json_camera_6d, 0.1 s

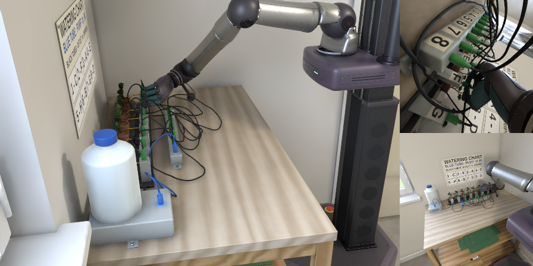R -210 -106 1474, -94 34 7, 10 47 -88, 0, tips 15 36 106, 18 58 109, 6 45 63, -10 43 55, -22 42 50. Base. Camera 1493, -5 -90 -44
{"arm": {"position": [-0.210, -0.106, 1.474], "rotation": [0.336, 0.814, 0.474, 0.102, 0.469, -0.877], "gripper": 0.000, "thumb": [0.015, 0.036, 0.106], "index": [0.018, 0.058, 0.109], "middle": [0.006, 0.045, 0.063], "ring": [-0.010, 0.043, 0.055], "little": [-0.022, 0.042, 0.050]}, "base": [0.000, 0.000, 0.000]}

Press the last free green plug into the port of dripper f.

{"arm": {"position": [-0.208, -0.096, 1.488], "rotation": [0.352, 0.834, 0.426, -0.091, 0.483, -0.871], "gripper": 0.000, "thumb": [0.022, 0.061, 0.088], "index": [0.024, 0.033, 0.089], "middle": [0.006, 0.045, 0.063], "ring": [-0.011, 0.043, 0.055], "little": [-0.022, 0.042, 0.050]}, "base": [0.000, 0.000, 0.000]}
